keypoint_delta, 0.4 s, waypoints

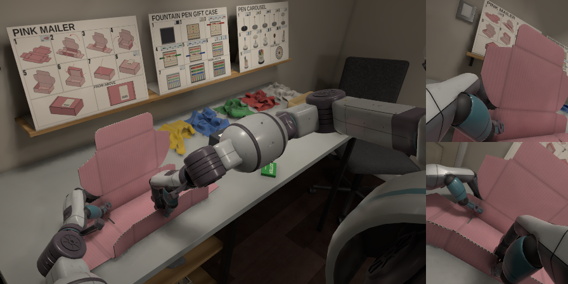R -74 708 745, -2 100 3, -73 -3 69, 0, tips 20 48 152, 29 65 154, 6 66 155. L -254 715 764, 41 53 74, 68 36 -63, 0, tips 22 -48 152, 25 -68 154, 5 -60 153. Base. Camera 763, 5 52 85, 100 -10 0

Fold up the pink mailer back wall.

R502502499499500500499500500t504529488i500479490m501491494 L494500505509503493508506494t492475489i503525489m502506496 B500500500
